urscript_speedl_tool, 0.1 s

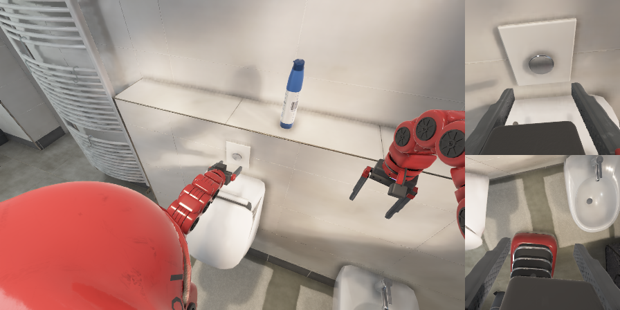R 371 511 330, 0 100 0, 78 0 -62, 80. L -9 660 607, 32 47 82, 93 0 -37, 72. Camera 1680, 0 70 71, 100 0 0

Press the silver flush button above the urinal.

speedl(in_tool([0.000, 0.000, 0.000, 0.00, 0.00, 0.00]), a=5) # right
rq_move(0) # right
speedl(in_tool([-0.001, -0.002, -0.070, 0.00, 0.00, 0.00]), a=5) # left
rq_move(1) # left
